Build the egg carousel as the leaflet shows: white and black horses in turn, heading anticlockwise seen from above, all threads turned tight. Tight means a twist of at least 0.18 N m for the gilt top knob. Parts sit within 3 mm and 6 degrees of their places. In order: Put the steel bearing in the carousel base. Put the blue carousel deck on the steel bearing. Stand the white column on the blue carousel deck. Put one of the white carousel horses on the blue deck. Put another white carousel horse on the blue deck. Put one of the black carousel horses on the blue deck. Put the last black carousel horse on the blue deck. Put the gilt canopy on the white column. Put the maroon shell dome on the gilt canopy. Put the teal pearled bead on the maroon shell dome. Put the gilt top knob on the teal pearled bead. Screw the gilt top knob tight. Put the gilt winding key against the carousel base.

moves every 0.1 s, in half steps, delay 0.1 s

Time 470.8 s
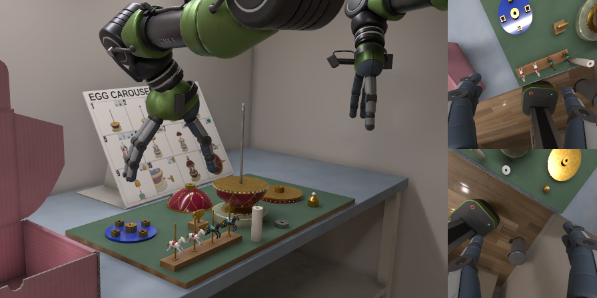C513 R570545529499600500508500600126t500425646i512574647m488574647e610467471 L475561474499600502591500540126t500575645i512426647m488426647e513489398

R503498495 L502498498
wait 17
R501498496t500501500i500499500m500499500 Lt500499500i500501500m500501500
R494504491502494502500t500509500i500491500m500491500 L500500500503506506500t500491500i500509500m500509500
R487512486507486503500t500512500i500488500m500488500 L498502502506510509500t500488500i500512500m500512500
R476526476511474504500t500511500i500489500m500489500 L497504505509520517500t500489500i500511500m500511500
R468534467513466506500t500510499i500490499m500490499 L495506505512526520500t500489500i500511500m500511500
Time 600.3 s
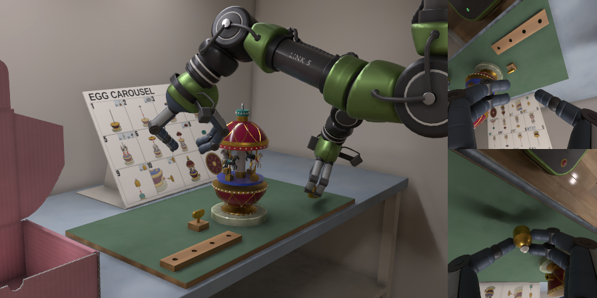C513 R549597557468595492493489401019t500482629i512520631m488515629e641520508 L480557490491594533404500473035t500527629i512474631m488475630e567521422

R502494500i500497499 L502494498
R502482500e498484500 L502480498e500484500
R502464500t500501499e498466500 L502464500e500466500
R502452500e498452500 L502452500e500452500
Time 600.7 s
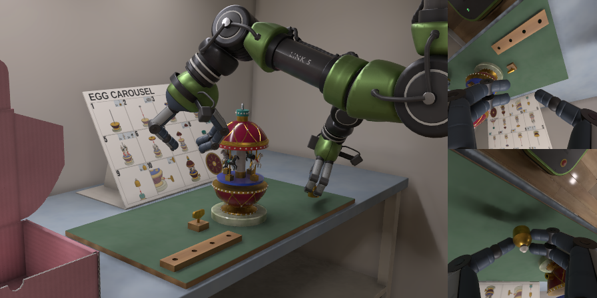C513 R549595557468595492493489401020t500481630i512519631m488517630e641518508 L480555490491594533404500474035t500527629i512474631m488475630e567519422

R502452498e498450500 L502452500e500450500
R502462498t500502499e498460500 L502462498e500460500
Rt500504498i500496498m500499499
hold
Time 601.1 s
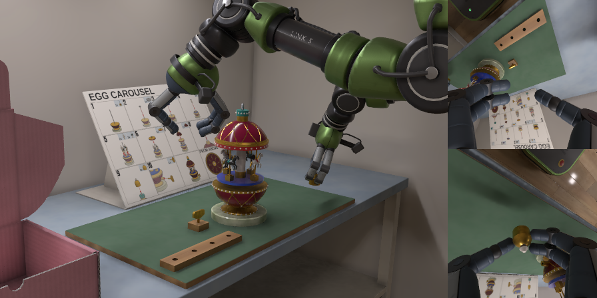C513 R549589557468595492493489401020t500481630i512519631m488517630e641512508 L480548490491594533404500474035t500527629i512474631m488475630e567512422

hold
Ri500495498m500499500
hold
hold
R491484493500494500500
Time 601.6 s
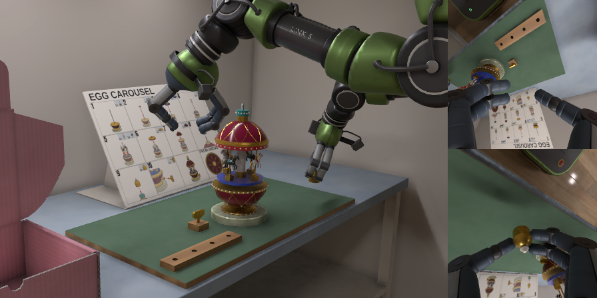C513 R549588557468595491493489401019t500482629i512519631m488515629e641511508 L480547490491594533404500473035t500527629i512474631m488475630e567511422

R478464488500486500500i500496498
R458438477500476500500t500502499m500501500
R444418469500466500500
R433406463500460500500
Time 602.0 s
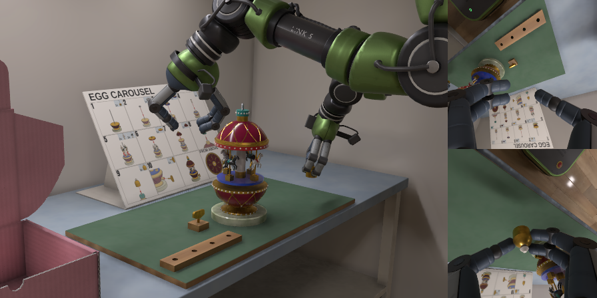C513 R544581554470595489502489401019t500482629i512519631m488516629e639511510 L480547490491594533404500473035t500527629i512474631m488475630e567511422

R429398461500458500500
R428396459500456500500t500503499i500495498m500499500
R428394459498456500500
R428394459498456500500t500504499
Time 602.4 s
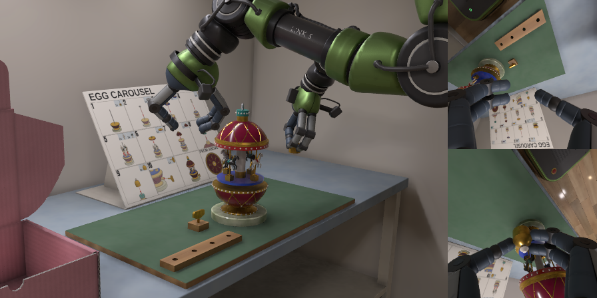C513 R532564548473595482527489404019t500481629i512519631m488516629e632512513 L480547490491594533404500473035t500527629i512474631m488475630e567511422

R426394460498456500500
R424396458500456500500t500503499
R424398458500456500500t500502499i500496499m500501501
R422408456500456500500t500501499
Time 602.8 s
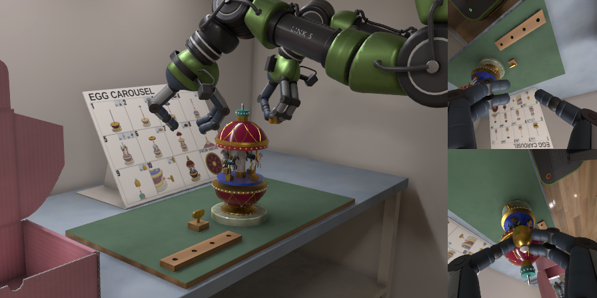C513 R519546541479595475551489414018t500482630i512519631m488515629e618511517 L480547490491594533404500473035t500527629i512474631m488475630e567511422

R424424456498458500500i500497499
R437458462498468500500m500501500
R455486473498478500500
R475502484
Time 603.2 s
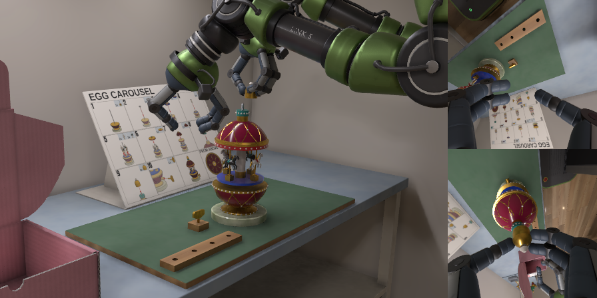C513 R508536534485595471567488427020t500481630i512519631m488516630e607509519 L480547490491594533404500473035t500527629i512474631m488475630e567511422

hold
Rt500503499i500496498
R504500499500500502500m500499500
hold
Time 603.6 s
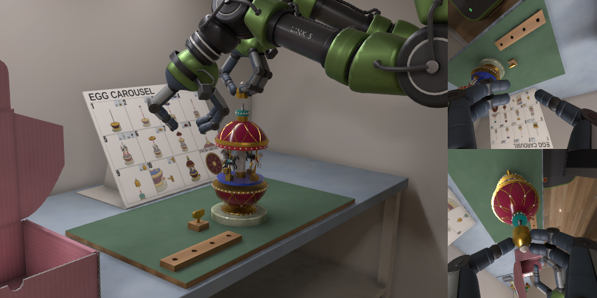C513 R504536532487594470571488430020t500481630i512519631m488517630e605508519 L480547490491594533404500473035t500527629i512474631m488475630e567511422

hold
hold
R502504500504500499500t500502499m500501500
R504512499506500497500t500501499i500497498
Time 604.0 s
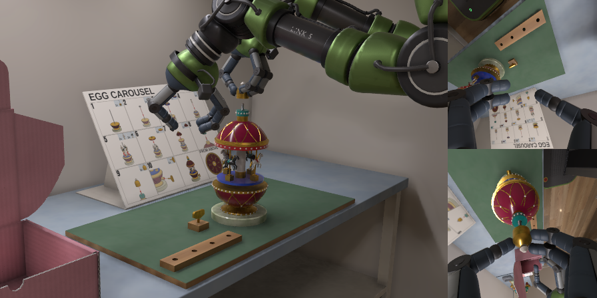C513 R504536532486595471571489430019t500481630i512519631m488516630e605508519 L480547490491594533404500473035t500527629i512474631m488475630e567511422

R504516499506500497500
R504516501i500497499
R502514500t500504499i500496499m500499500
R502514500t500506498i500495498m500498499
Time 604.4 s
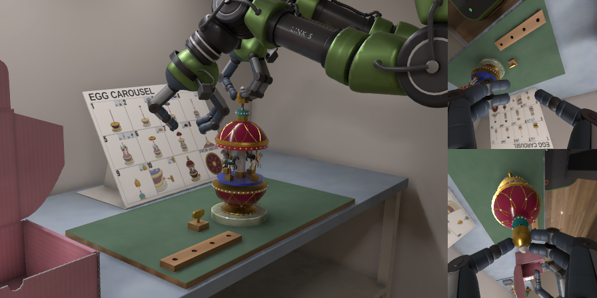C513 R505539532488595473571489430020t500481629i512519631m488517630e605508518 L480547490491594533404500473035t500527629i512474631m488475630e567511422

R502514500i500494498m500497499
R502512500t500504498m500498499
R502508500t500503499i500495498m500500501
Rt500502499i500496498
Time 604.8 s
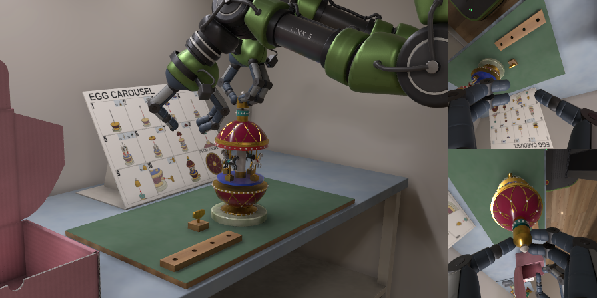C513 R504542532488595473571489430018t500482629i512519631m488514629e606508518 L480547490491594533404500473035t500527629i512474631m488475630e567511422

Rt500501499m500502500
Rt500501500m500502500
Rt500501500i500497499
hold
Rt500501499i500498499
Rt500500499i500499500m500499500
Rt500499500i500501500m500501500
Rt500497500i500503500m500503500
Rt500496500i500504500m500504500
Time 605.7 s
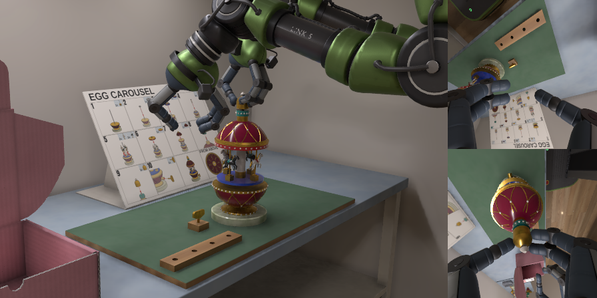C513 R504542532488595473571489430021t500480629i512520631m488517630e606508518 L480547490491594533404500473035t500527629i512474631m488475630e567511422

hold
Ri500501500m500503500
Rt500499500
R504498499502498500500
R504500499502492500500m500501500
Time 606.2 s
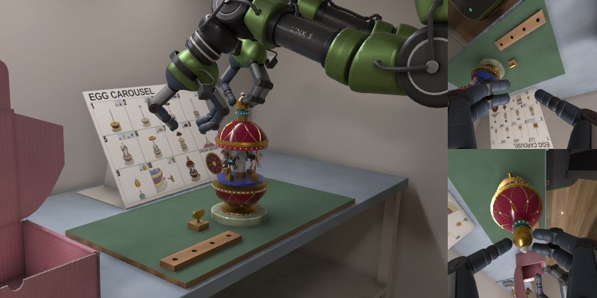C513 R504542532488595473571489430029t500477629i512523631m488521630e606508518 L480547490491594533404500473035t500527629i512474631m488475630e567511422

R504500501506486497500
R505502503508478497500
R505500503510472496500
R505502503511466496500
